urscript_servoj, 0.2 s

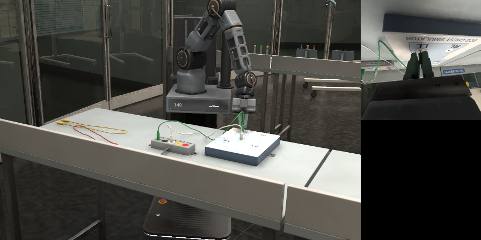R joints -44 33 124 -87 22 130, 417 249 75, 51 -3 -86, 6 100 0, 11. Torso joints 544. Base. Camera 2110 188 598, -95 -11 -29, -12 99 1
servoj([-0.7739, 0.5741, 2.1661, -1.5235, 0.3894, 2.2763])
rq_move(226)
set_torso([0.544])
set_base([0.000, 0.000, 0.0000])

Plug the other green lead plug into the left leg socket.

servoj([-0.7670, 0.6132, 2.1546, -1.5862, 0.3810, 2.3376])
rq_move(254)
set_base([0.000, 0.000, 0.0004])
